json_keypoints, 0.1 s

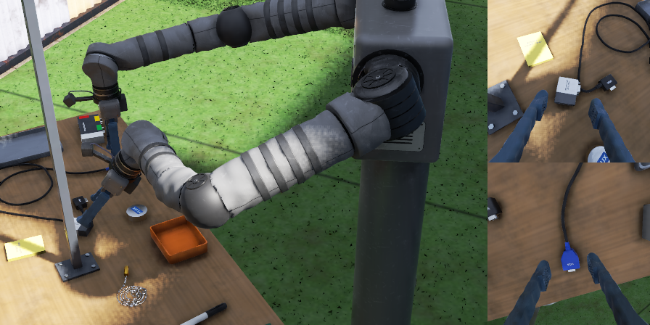R 696 -159 58, -2 3 -100, 40 -92 -3, 60. L 682 96 65, 59 -7 -80, -10 -99 1, 68. Camera 120 1527 1186, 12 -82 -56, -99 -13 -3
{"right": {"points": [698.3, -162.5, 178.3, 680.4, -122.3, 59.7, 712.2, -195.9, 57.1]}, "left": {"points": [610.9, 104.7, 161.4, 677.7, 52.3, 65.8, 686.5, 139.9, 64.5]}}

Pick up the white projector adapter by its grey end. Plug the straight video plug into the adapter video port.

{"right": {"points": [700.2, -157.0, 174.9, 683.8, -119.8, 55.1, 714.9, -193.8, 54.8]}, "left": {"points": [614.0, 106.8, 155.6, 683.7, 56.3, 61.1, 691.5, 144.0, 61.0]}}
